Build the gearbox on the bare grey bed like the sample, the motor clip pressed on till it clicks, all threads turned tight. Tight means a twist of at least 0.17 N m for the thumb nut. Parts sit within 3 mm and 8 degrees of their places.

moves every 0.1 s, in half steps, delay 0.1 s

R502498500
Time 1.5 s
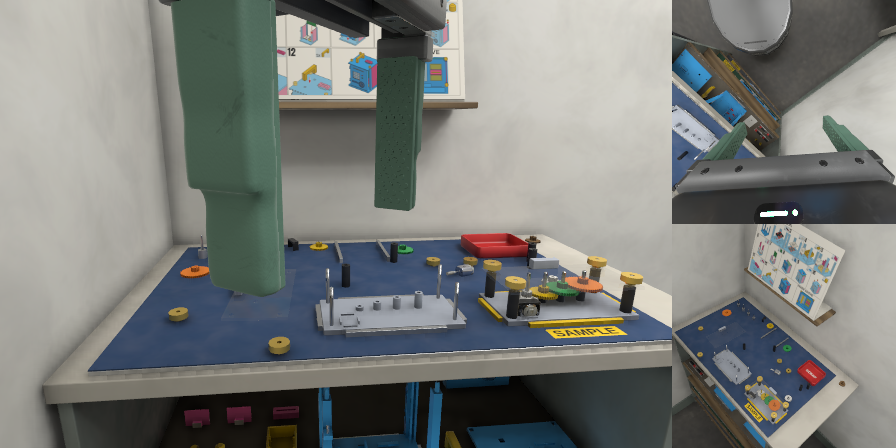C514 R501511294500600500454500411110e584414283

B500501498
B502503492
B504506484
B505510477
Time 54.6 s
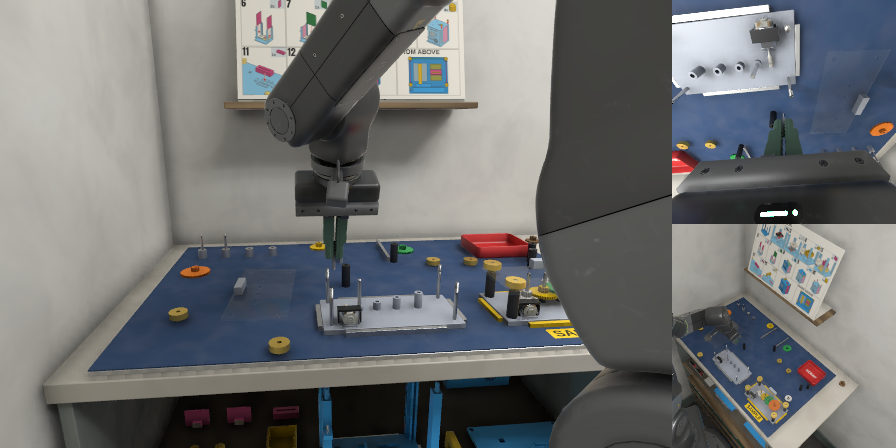C514 R502550399496594534400500490003e534438317

R567506427
R546518450
R524524473
R509518491
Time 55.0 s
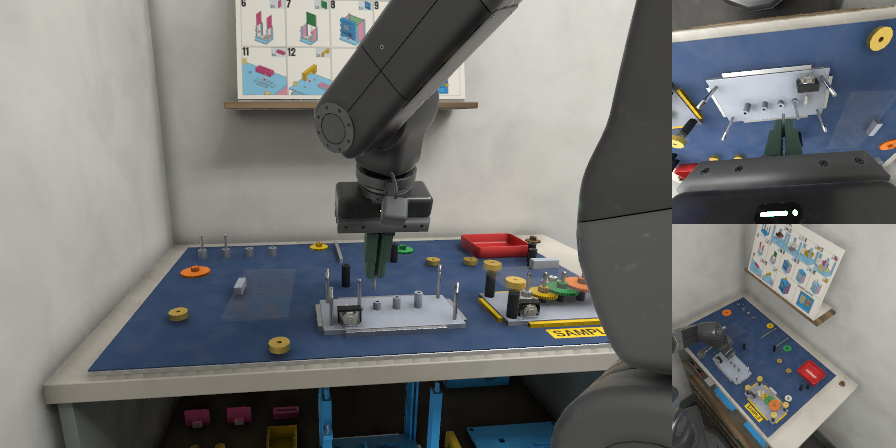C514 R514553385496594534400500490003e544435304

hold
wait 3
R500500500
R500502502
hold
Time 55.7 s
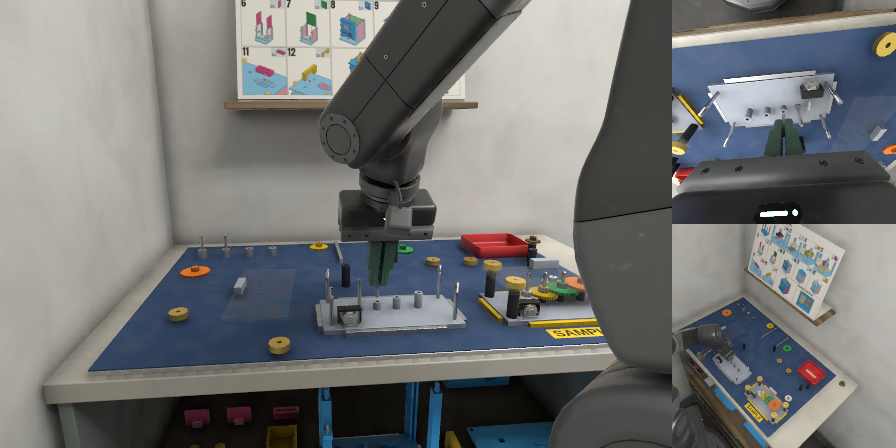C514 R514554385497594533400500490003e544436305

hold
hold
R500502500
R500506500
R502510500
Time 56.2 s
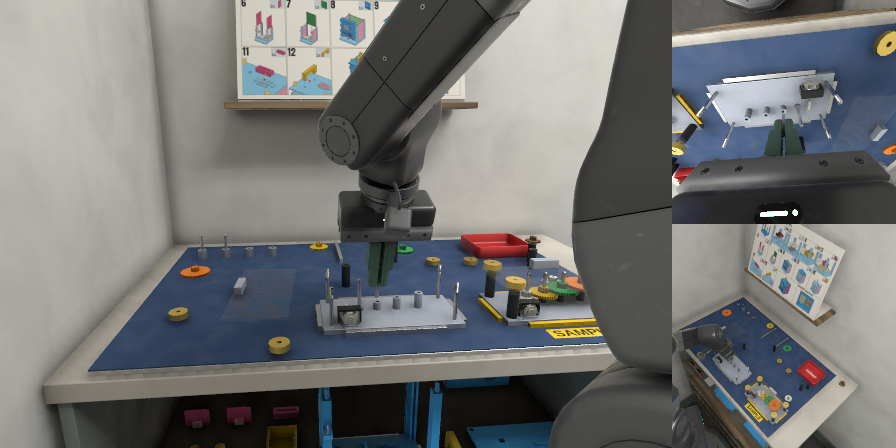C514 R514555385497594533400500490003e543436305

R502512498
R502508498
hold
hold
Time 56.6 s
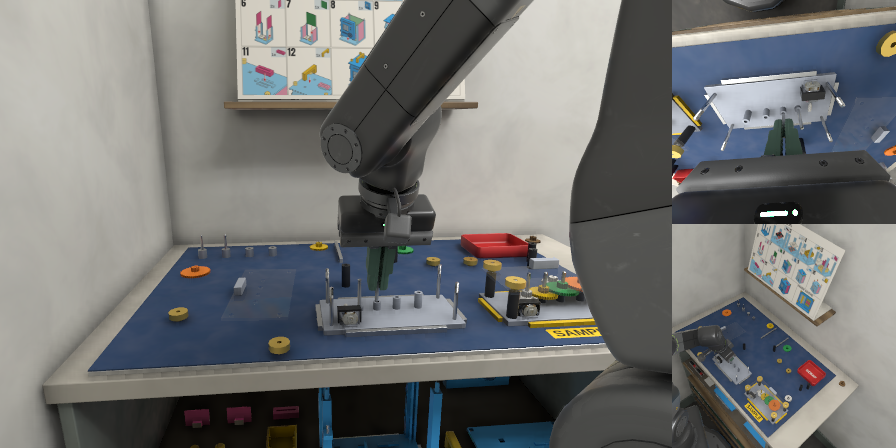C514 R514556385497594534400500490003e543436306

R500500498
R500494498
hold
R502498498
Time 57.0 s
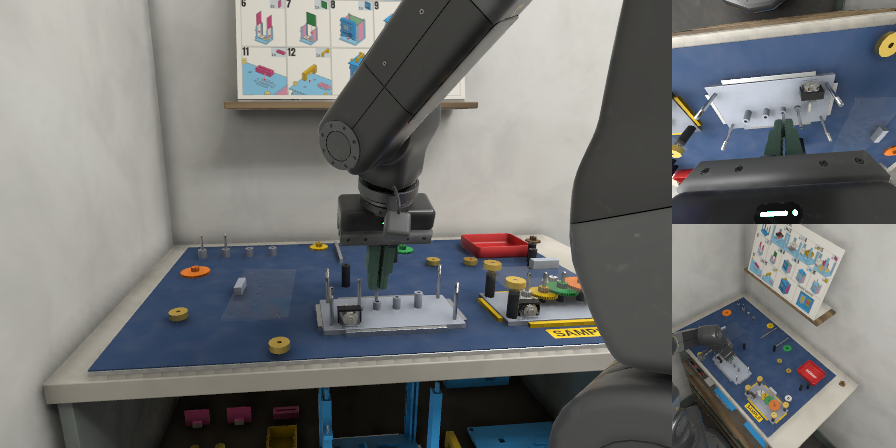C514 R514555385497594533400500490003e543436306

R502506498
R502512500
hold
hold
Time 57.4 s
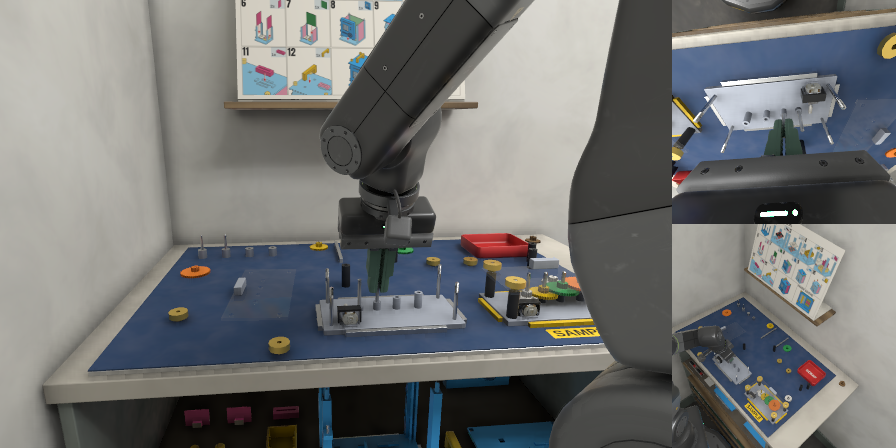C514 R514557385497594533400500490003e542436307

hold
R500506500
R500512500
R500510500
hold
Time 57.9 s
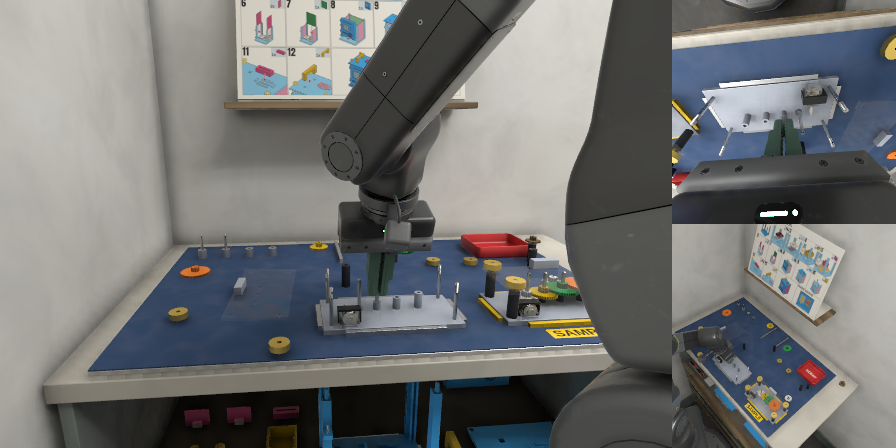C514 R514558385497594533400500490003e541436308

hold
R502500500500500500510
hold
hold
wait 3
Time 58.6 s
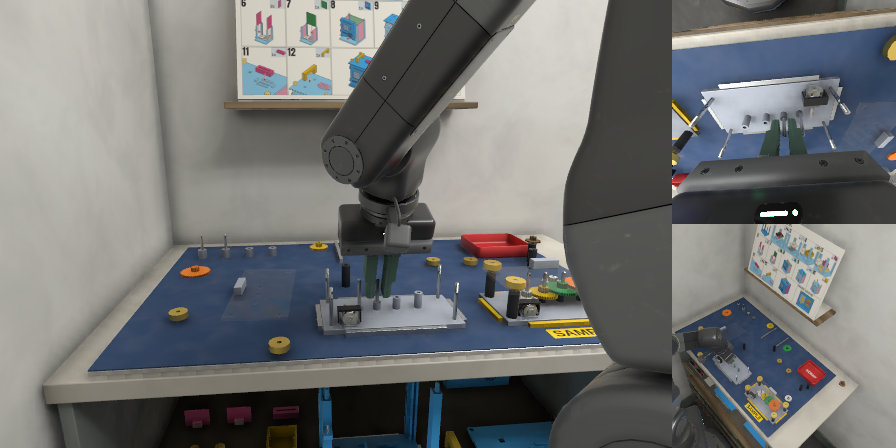C514 R514559385497594533400500490013e541436308

R500498500
R500490500
R500478498
R500466498
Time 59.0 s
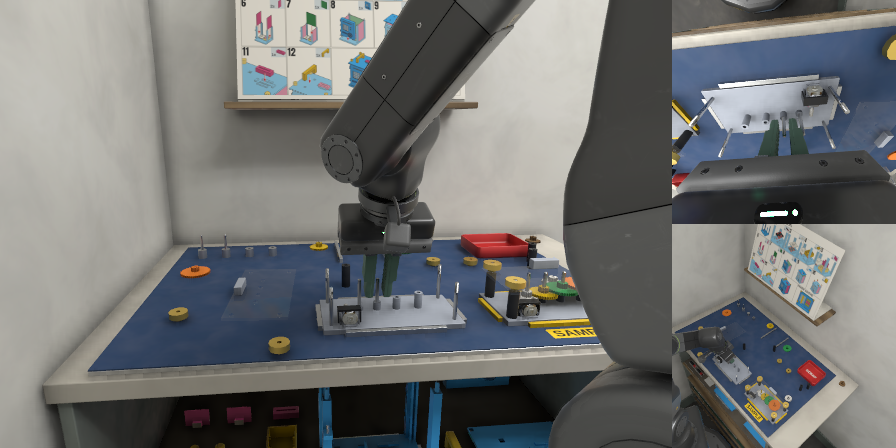C514 R514558385497594533400500490013e542436308

R497460504500500500504
R474468526498504500500
R444480550498506500500
R423492569498508500500
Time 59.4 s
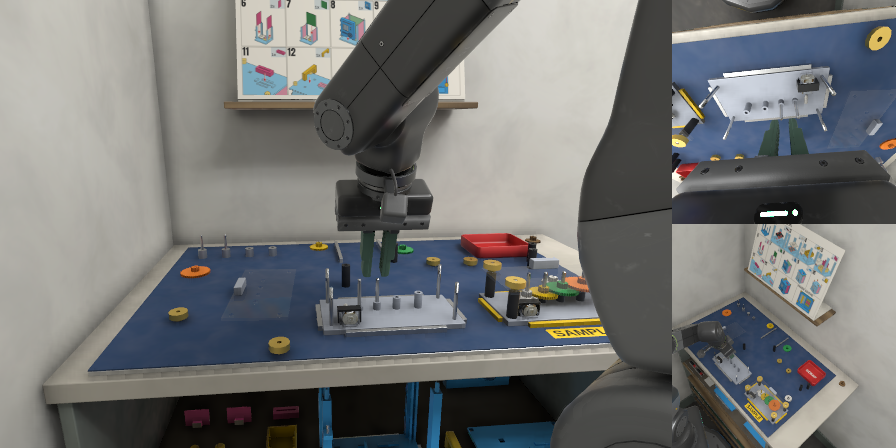C514 R512550387497594533400500492013e544436305

R414498578498510500500
R411500582496510499500
R411500582496510501500
R411500582498510502500
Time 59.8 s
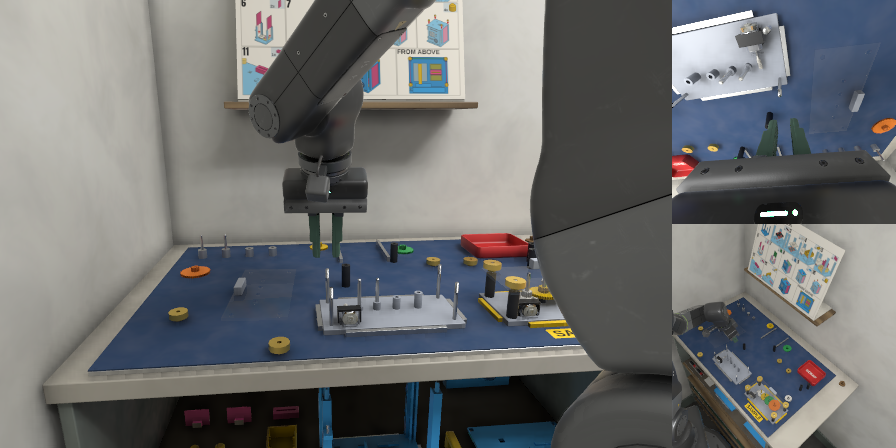C514 R494550403500595531400501498017e530439320

R411500582500510502500
R411500582498510502500
R411500582498510502500
R409500580498510502500
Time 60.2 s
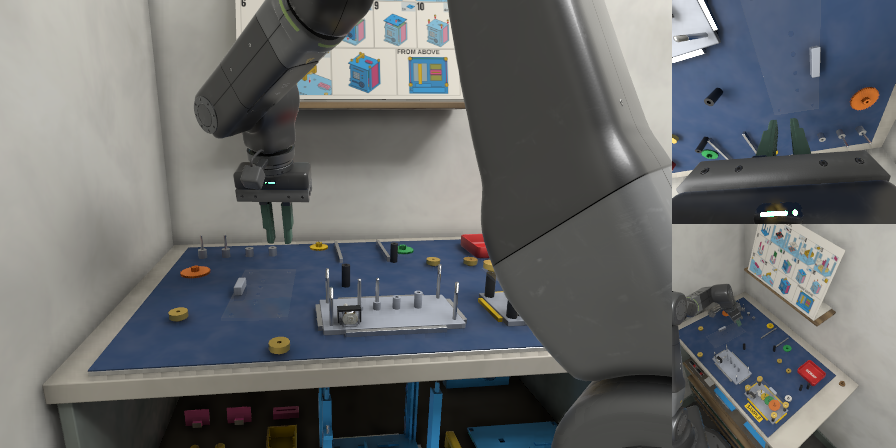C514 R475550421502596529400500506017e515448336

R411500580498508500500
R416502577498508500500
R425504570500508502500
R444506550500506502500
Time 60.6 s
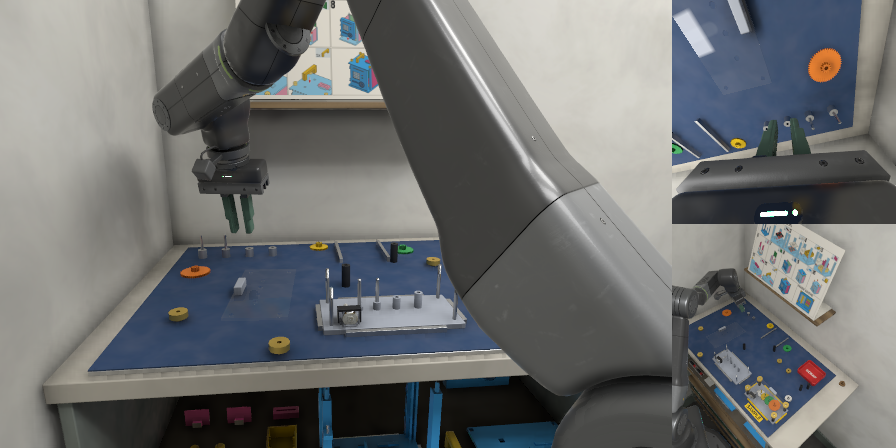C514 R455551439504597526401501513017e500463350

R465508531500504502500
R484504514
hold
hold
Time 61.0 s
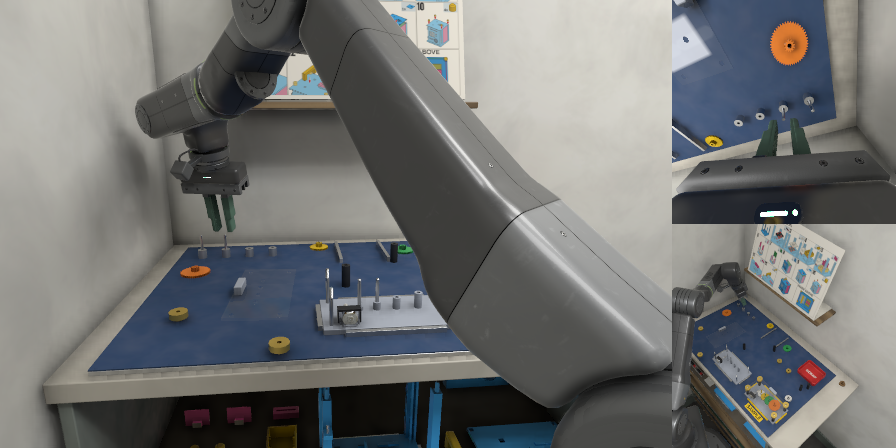C514 R446553447505597525401500517017e493473357

hold
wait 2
R503498496
hold
R503496496
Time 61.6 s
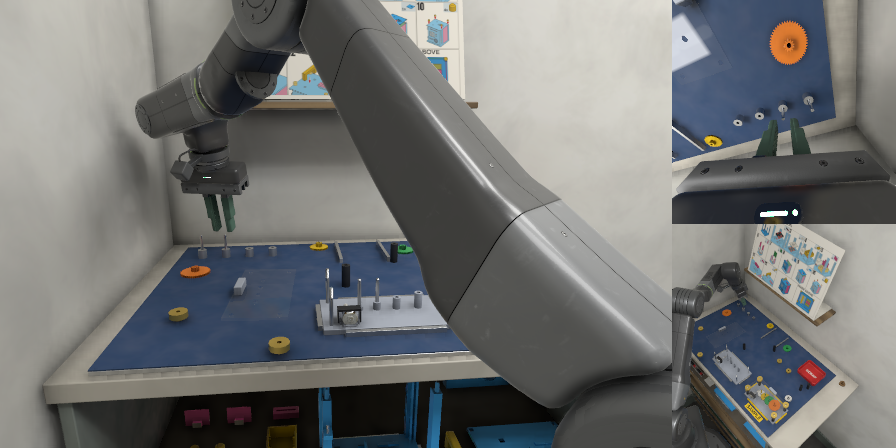C514 R447552447504597525401500517017e493472357

hold
hold
hold
R500510498
R500522498
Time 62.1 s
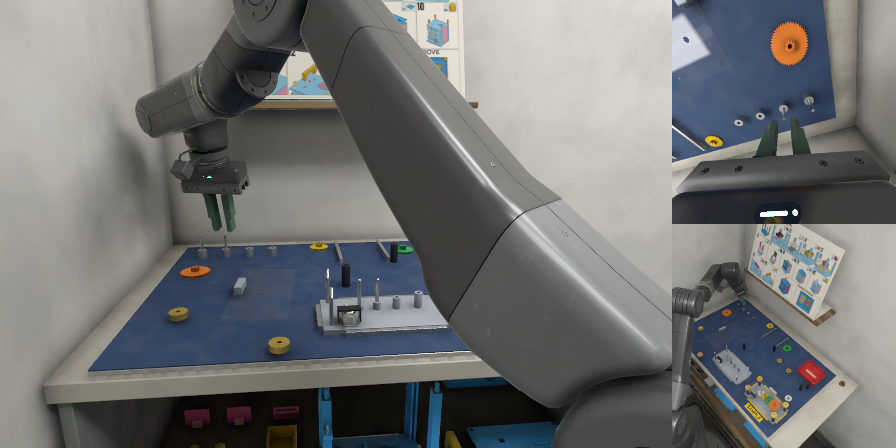C514 R447552446504597525401500517017e493472357

R502528498
R502526498
R502522498
R500520498
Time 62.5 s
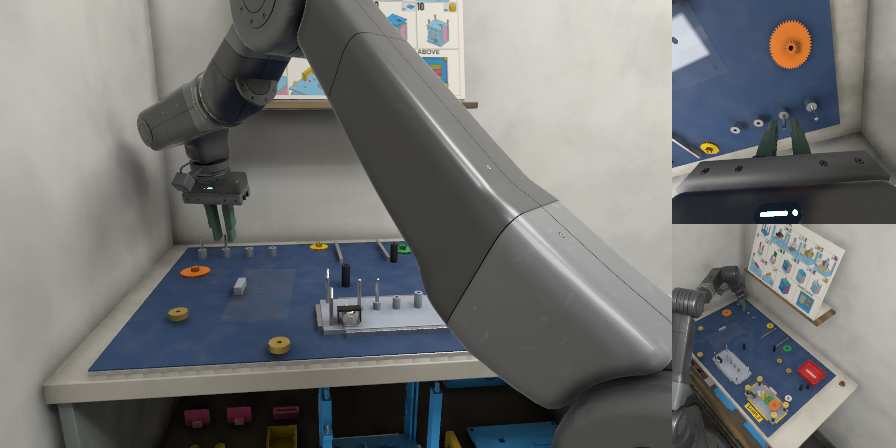C514 R447558446504597525401500517017e492473358

R500510498
hold
hold
R502498498500500500483
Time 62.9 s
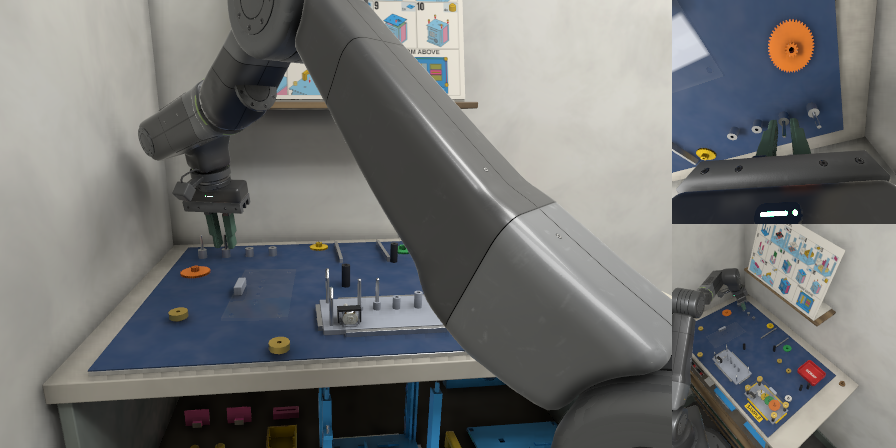C514 R447561446504597525401500517017e492474358

hold
hold
hold
hold
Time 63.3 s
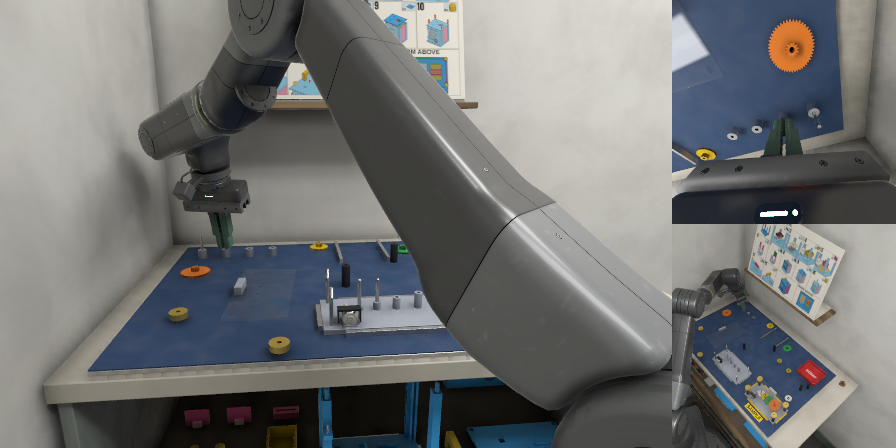C514 R447561446504597525401500517004e492474358

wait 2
R500488498
R500478498
R500472498
R505474495
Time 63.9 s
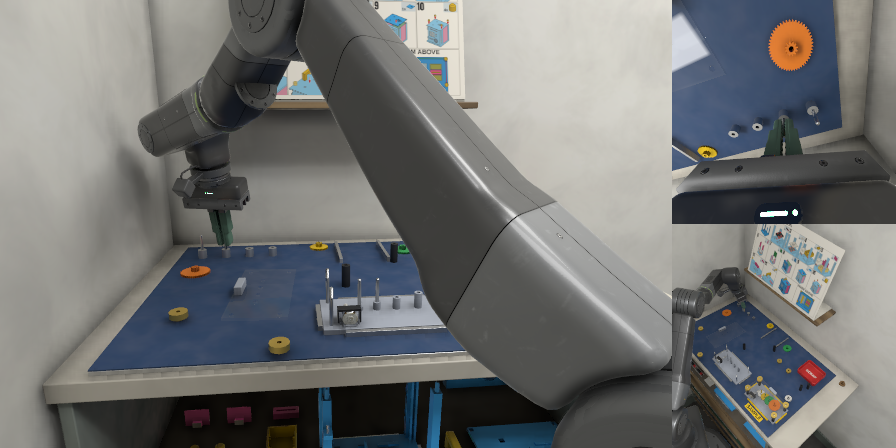C514 R447559446504597525401500517004e492474358

R521476481502498500500
R541476466502496500500
R566480447500494500500
R583486431498492500500
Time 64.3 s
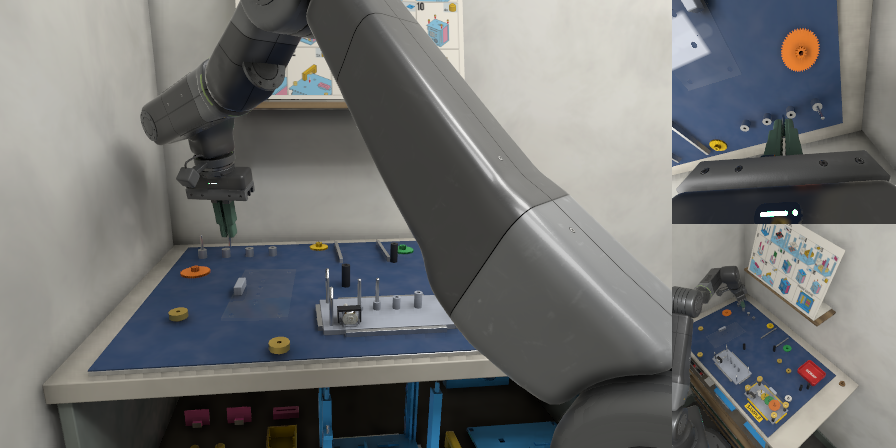C514 R451554443504596526401500515004e496468354

R592490425500492500500
R592492423500490500500
R592492423498490500500
R594492423498492500500
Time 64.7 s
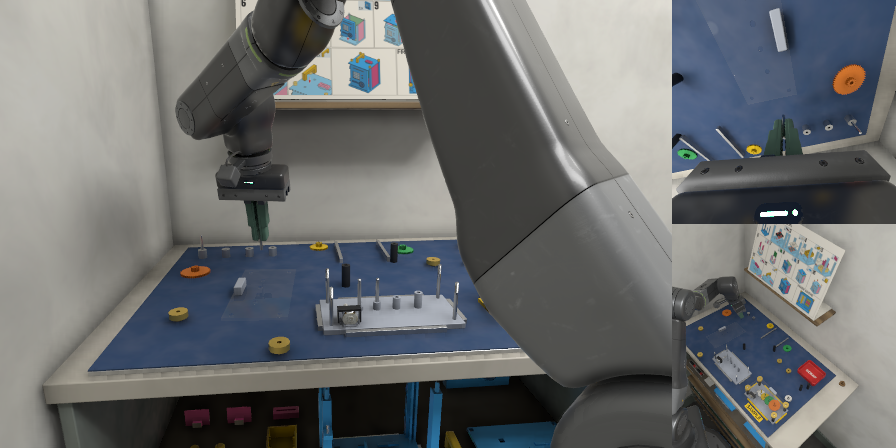C514 R469552428502596526400499508004e510453342

R594492423500492498500
R592492423500490498500
R592492425500490500500
R594492425498492500500
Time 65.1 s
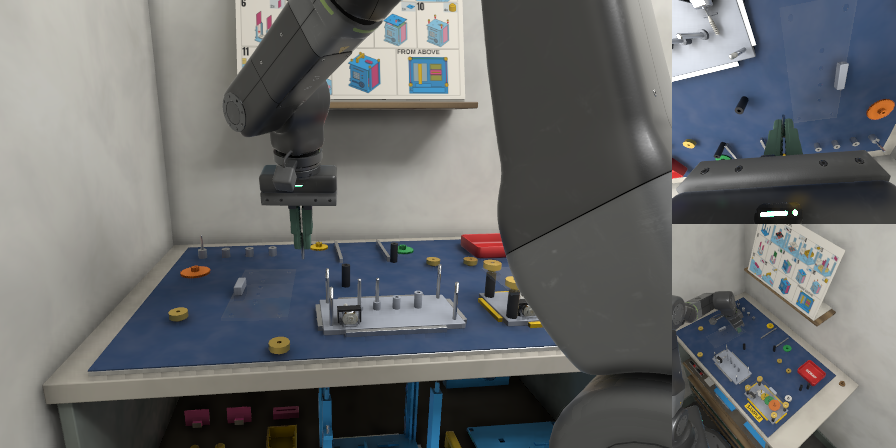C514 R489550411500596526400500501004e525442328

R594492425498492500500
R592494425500492498500
R585498430500492498500
R576506438500492500500
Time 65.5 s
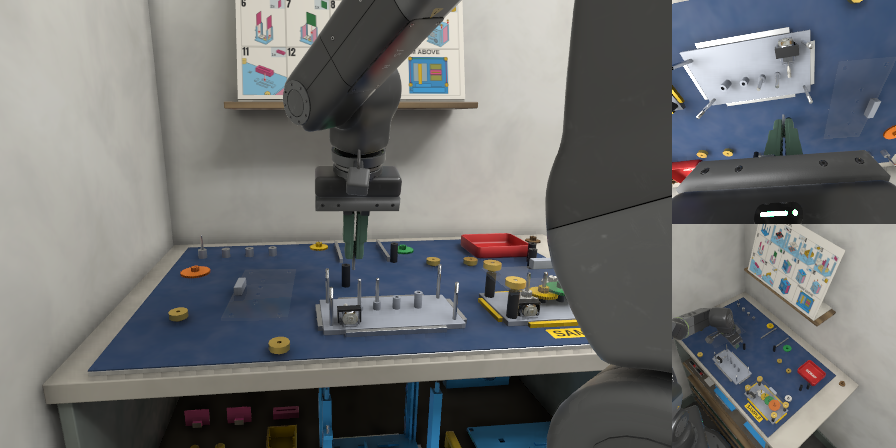C514 R509549395498596526400500495004e539437312

R553518457
R528524478498498500500
R511516492
R504506499
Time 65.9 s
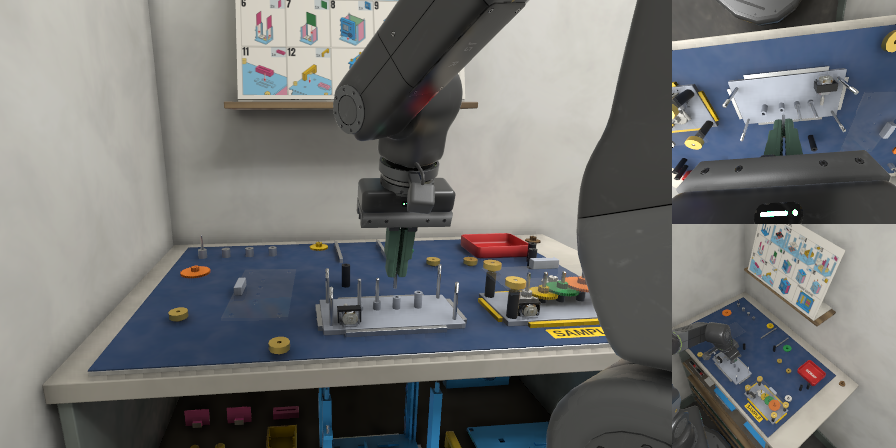C514 R521552386497597526400499491004e545435304

R500500500
hold
hold
hold
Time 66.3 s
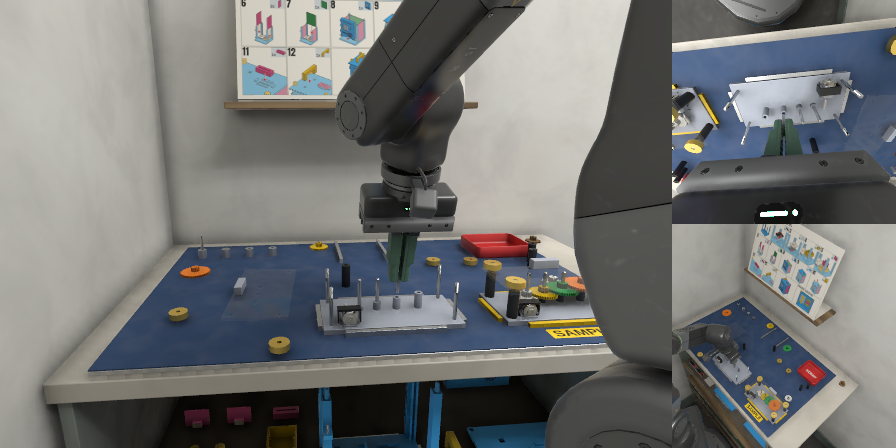C514 R521553385497597525400500491004e545435305

R500500500
R500502502
hold
hold
hold
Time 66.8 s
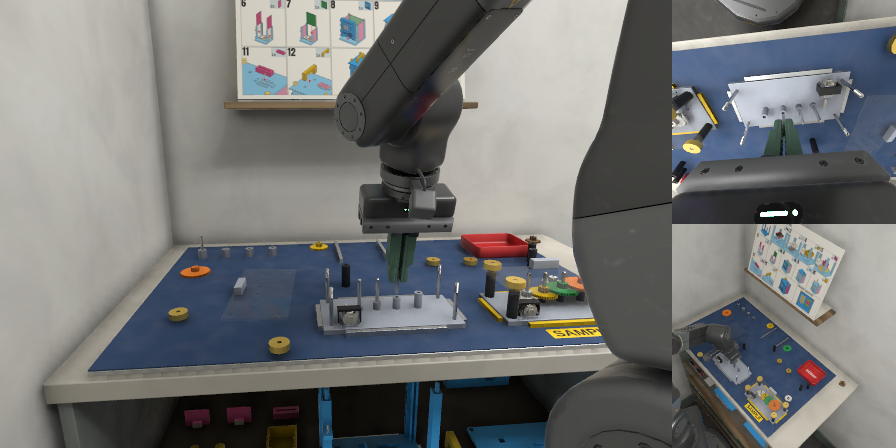C514 R521553386497597525400500491004e545436305

R500502498
R500506498
R500510500
R502512500
R502508500
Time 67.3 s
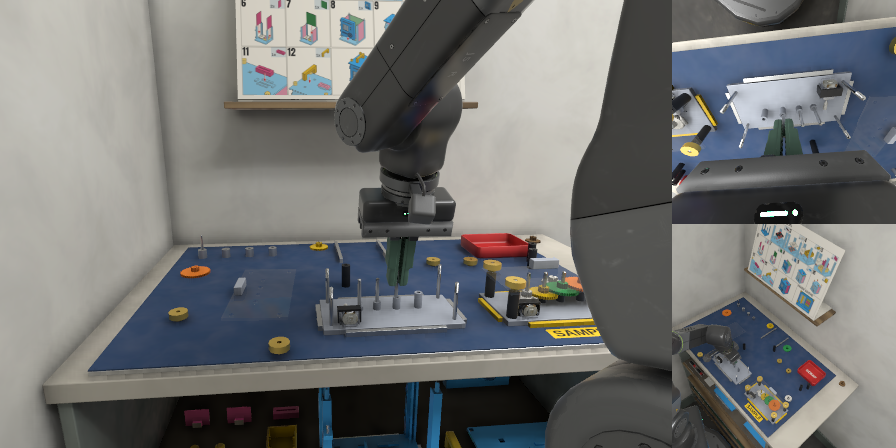C514 R521555386497597525400500491004e544436306

hold
hold
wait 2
R500512500
R500522500
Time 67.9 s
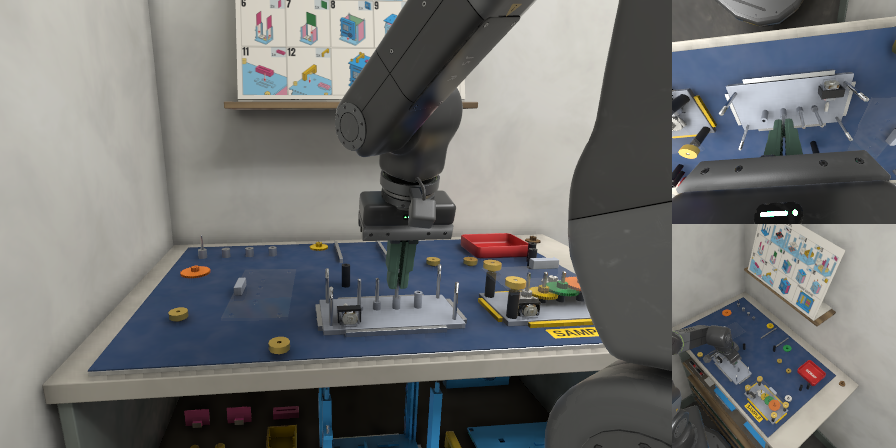C514 R521556386497597525400500491004e544436307

R500518500
hold
hold
R500500500500500500510
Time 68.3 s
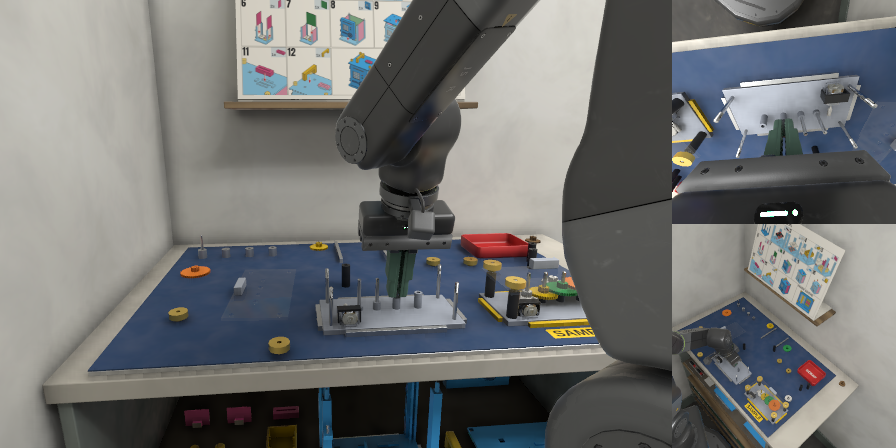C514 R521559386497597525400500491004e542436309

hold
hold
hold
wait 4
R502498500
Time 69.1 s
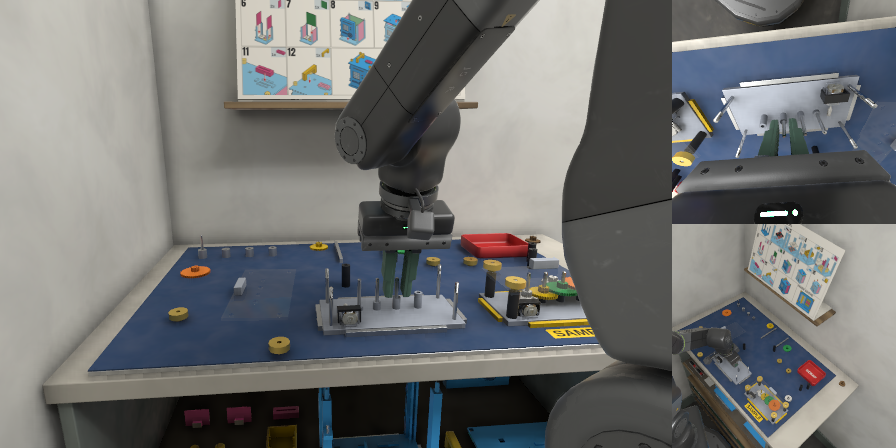C514 R521559386497597525400500491014e542436310

R502490498
R500478498
R500466498
R495462503500498500503
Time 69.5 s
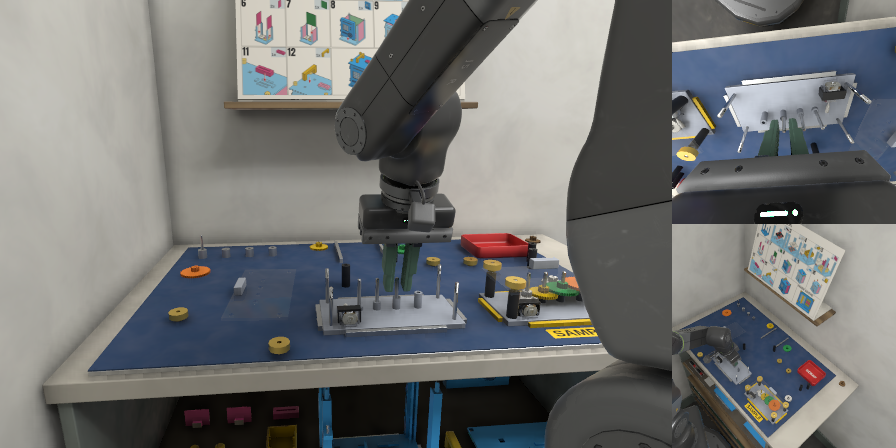C514 R521556386497597525400500491014e543436308

R470468522500496500500
R439478544498494500500
R415490558498494500500
R403498567498492500500
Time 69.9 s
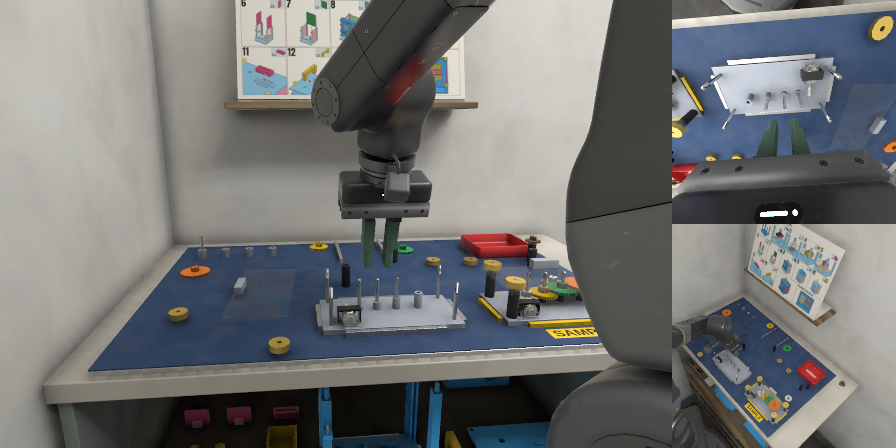C514 R512550392497597525401500488017e542436308

R401502570498492500500
R401502570498492500500
R401500568498490500500
R401500568498490502500
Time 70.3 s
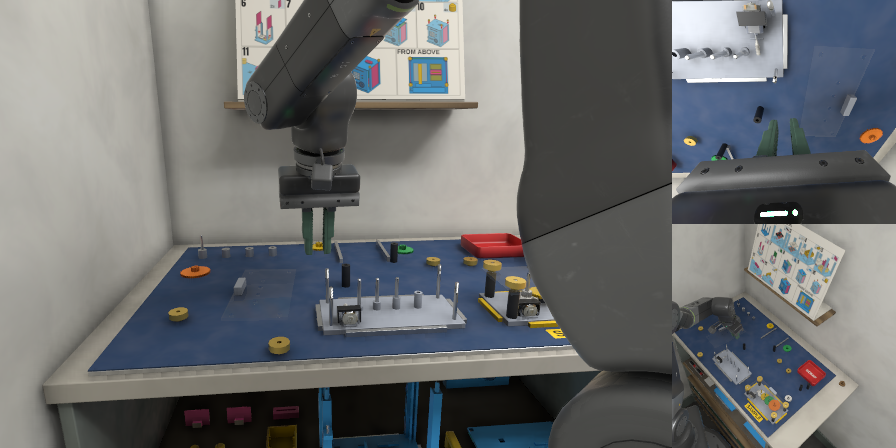C514 R490550407496597523402501482017e529440324

R401500568498490502500
R401500568498492500500
R401500568498492500500
R401500568498490502500
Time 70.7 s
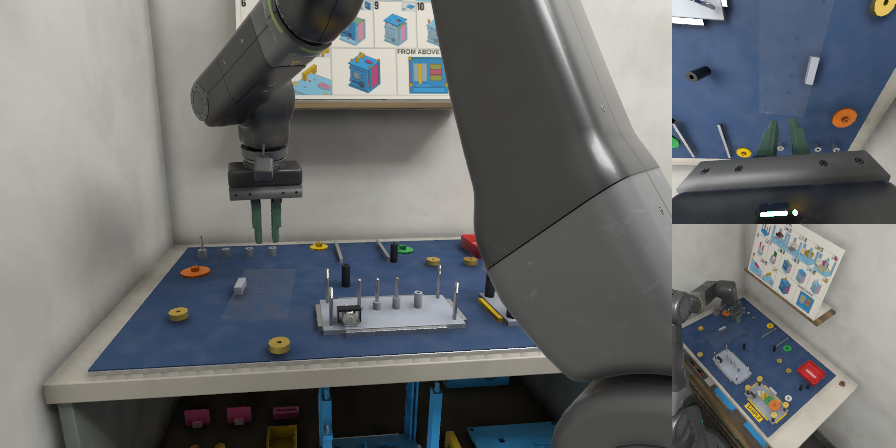C514 R468550422496598520403501475017e514449337

R403498569498490502500
R403498567500492500500
R406500563500492500500
R415502558500492502500
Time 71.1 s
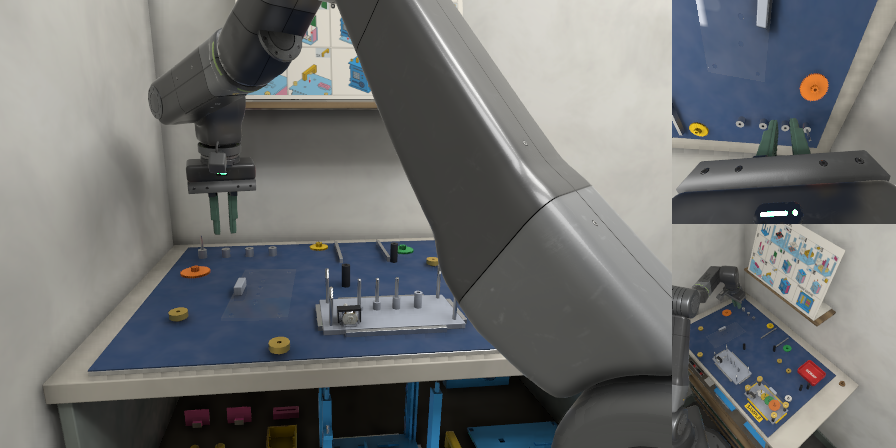C514 R447551437495598518405501469017e500463350

R439508544500494502500
R464510525500496500500
R484504510
hold
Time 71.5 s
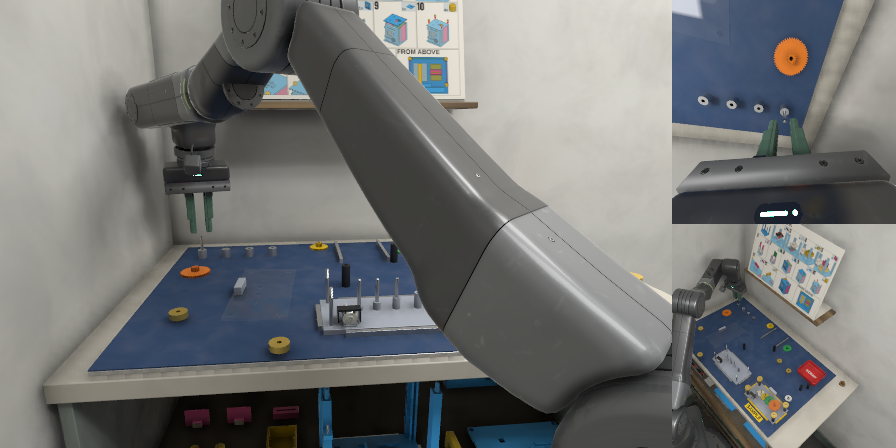C514 R435553445494598517406500465017e490477359

R500496498
hold
R500500498
R502514498
R502526498
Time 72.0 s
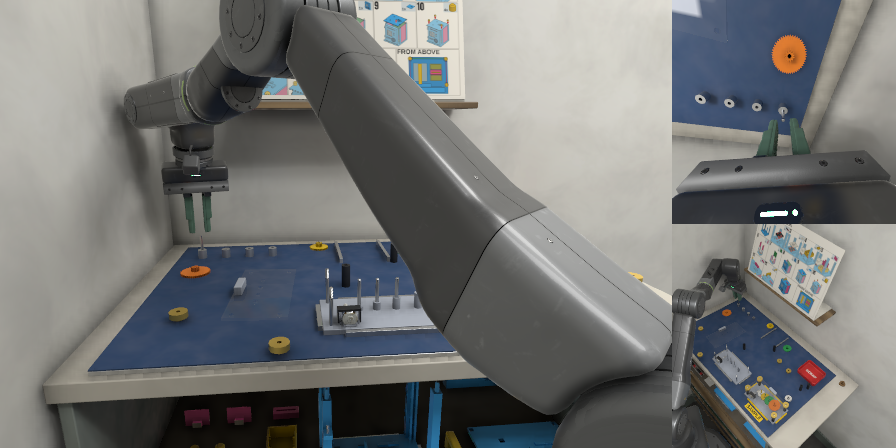C514 R435553445494598517406500465017e489478360

R502530498
R502526498
R502516498
hold
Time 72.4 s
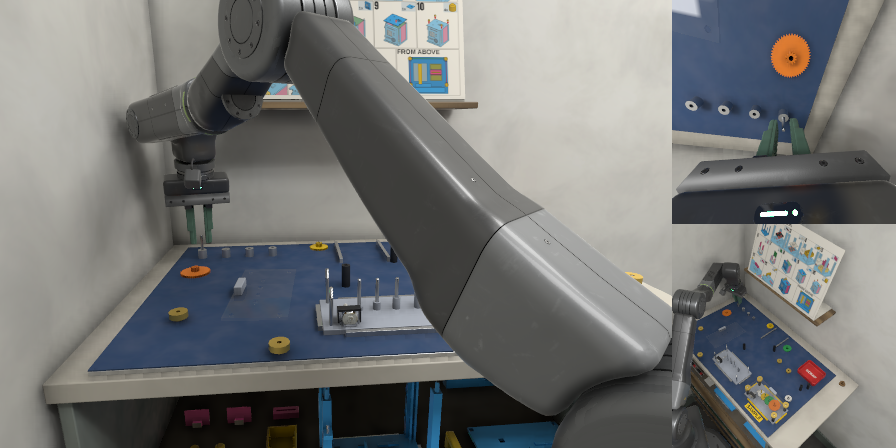C514 R435559445494598517406500465017e489479360

hold
R500498498500500500483
hold
hold
hold
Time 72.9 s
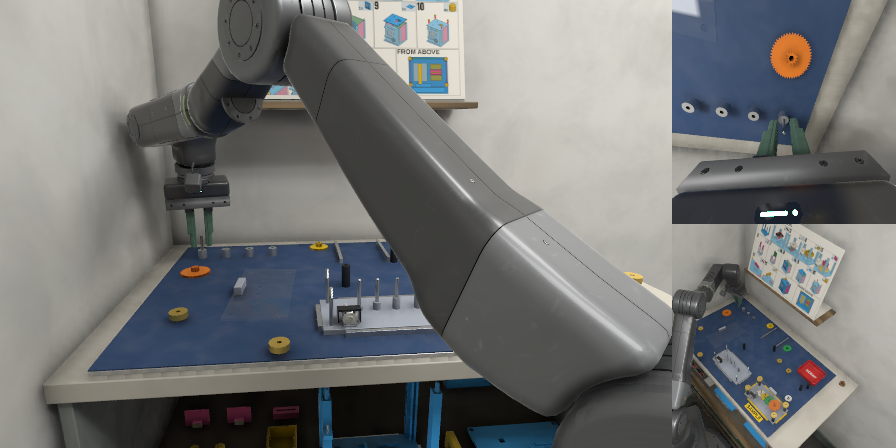C514 R435560445494598517406500465011e489479361

hold
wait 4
R502496498
R503496496
R503496496
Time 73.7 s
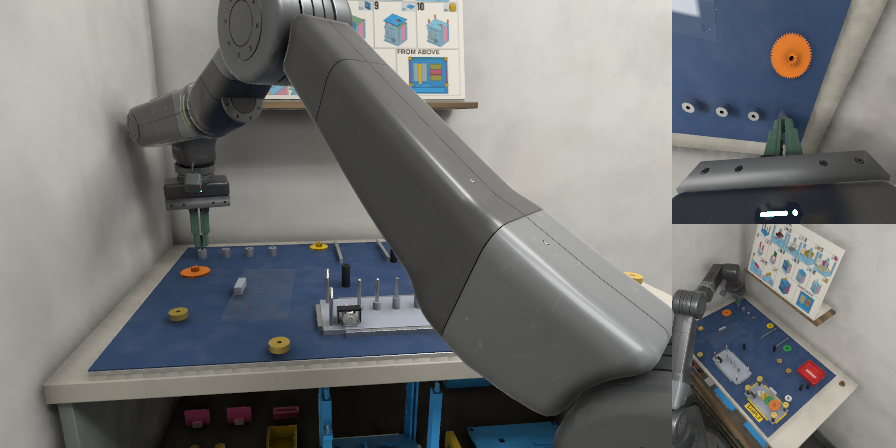C514 R435560445494598517406500465004e489479361

hold
hold
R503488496
R503478496
R503470496
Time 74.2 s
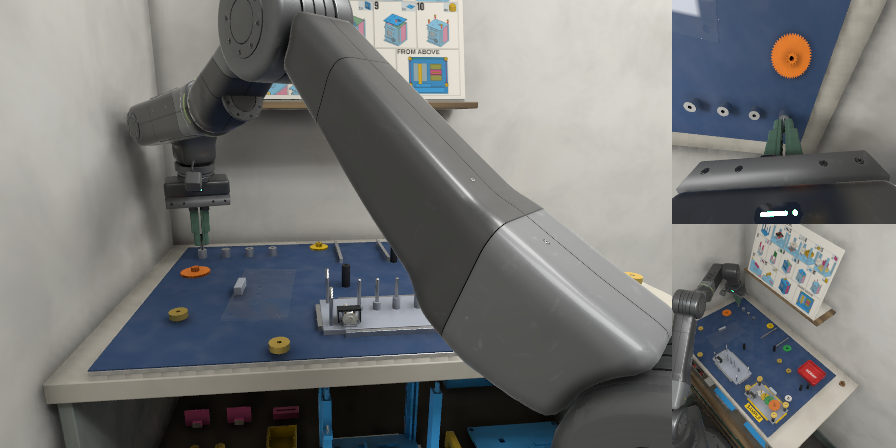C514 R435558445494598517406500465004e489479360

R505472495
R522474485500502500500
R545478470500504500500
R571482454500506500500
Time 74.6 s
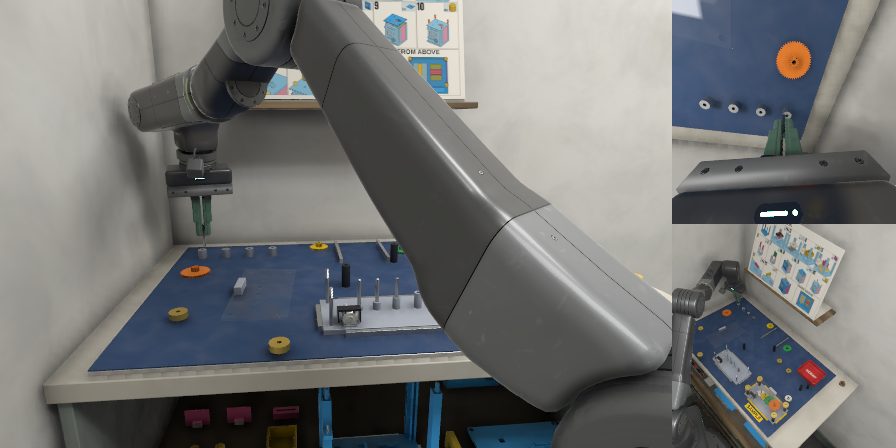C514 R438553443494598517406500466004e491476359

R589488442500506500500
R600492438500508500500
R602494436500508500500
R601496434500508500500
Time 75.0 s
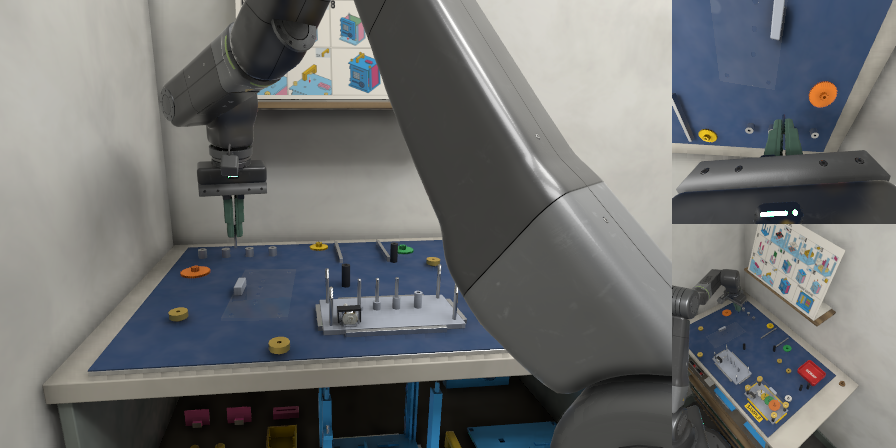C514 R457551431494598518404500471004e503460349

R601494434500508500500
R600494436498508498500
R602494436498508498500
R602496436500508500500
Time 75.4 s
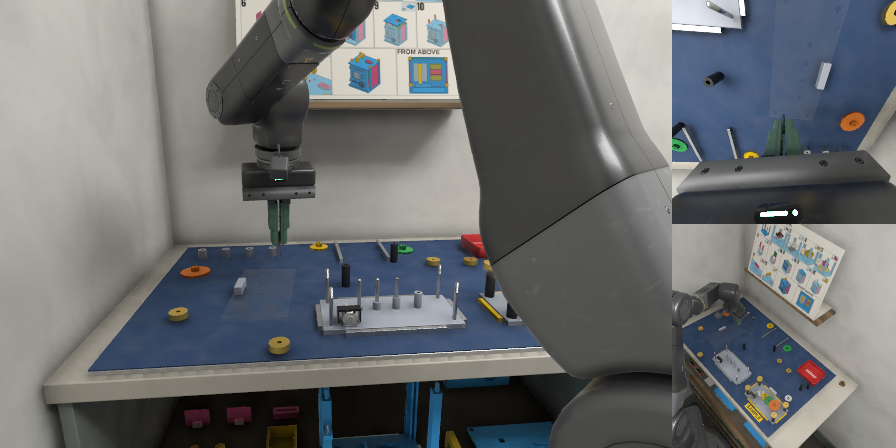C514 R479550418496598518403500476004e517448337

R601494434500508500500
R601494434498510500500
R600496436498510498500
R602496436500508498500
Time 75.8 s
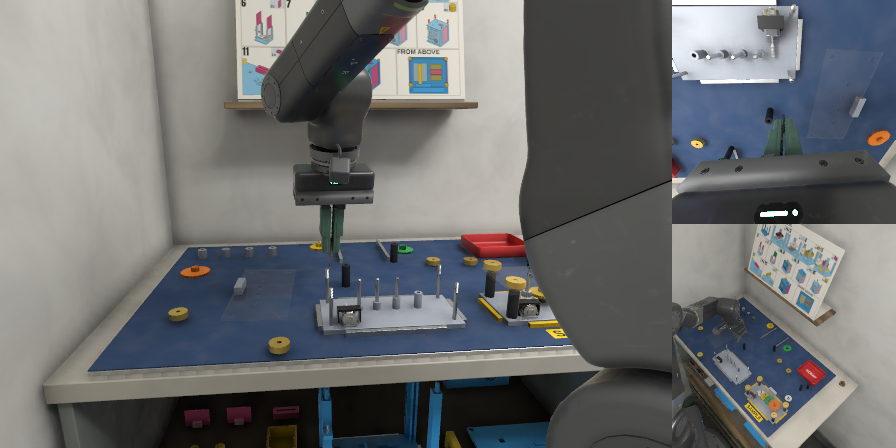C514 R501550404496598518401499483004e530440324

R600494436500508500500
R594496441500508500500
R585500448498506498500
R562506461498504498500
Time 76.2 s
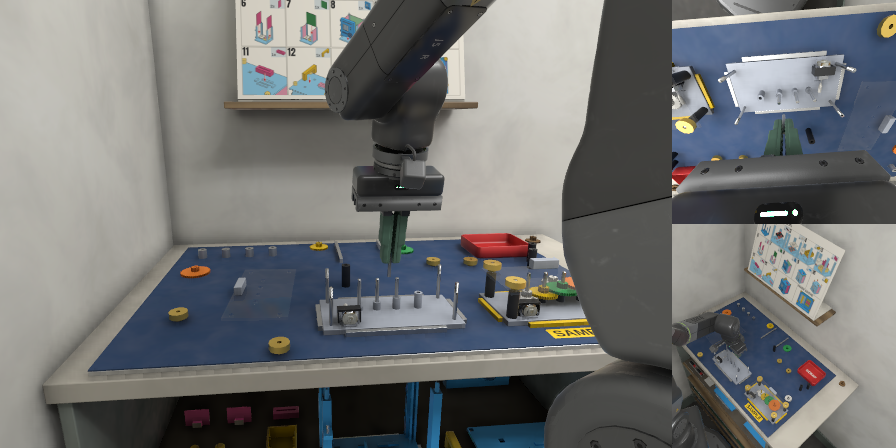C514 R521549391497598518401499489004e542436310

R538510475500504500500
R518508490
R507502497
hold
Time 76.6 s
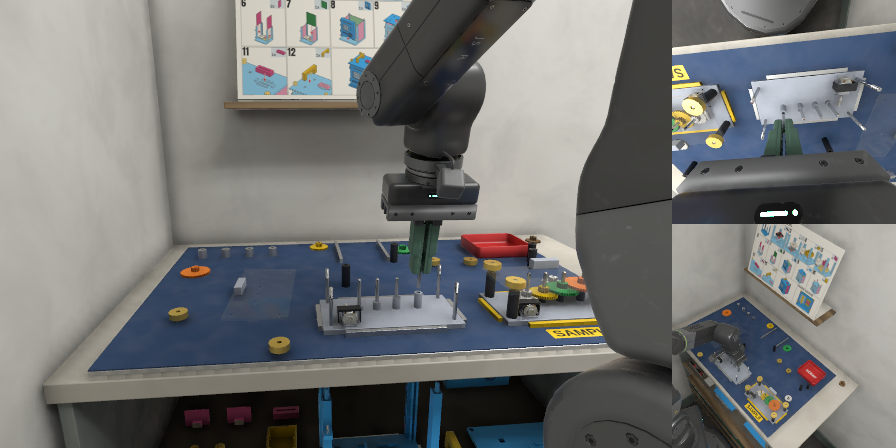C514 R529551386498598518400500491004e546435305

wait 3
R500500502
hold
R500500502
hold
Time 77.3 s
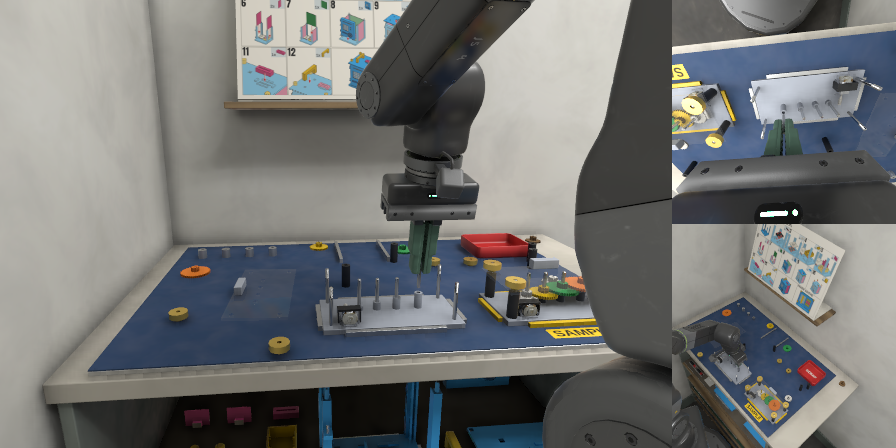C514 R529551386498598518400500491004e546435305

hold
R500504500
R500506500
R500510498
R500512498
